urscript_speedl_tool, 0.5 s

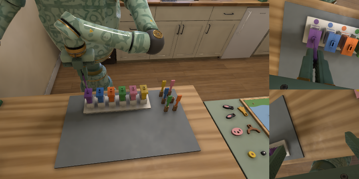R -535 381 415, 38 88 -29, -92 39 -1, 110. L -192 422 472, 0 100 2, 99 0 13, 6. Base. Camera 626, 3 72 70, 100 -4 0

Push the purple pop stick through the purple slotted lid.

speedl(in_tool([0.000, 0.000, 0.000, 0.00, 0.00, 0.00]), a=5) # right
rq_move(0) # right
speedl(in_tool([-0.001, 0.001, 0.113, 0.00, 0.00, 0.00]), a=5) # left
rq_move(255) # left
set_base([0.000, 0.000, 0.000])
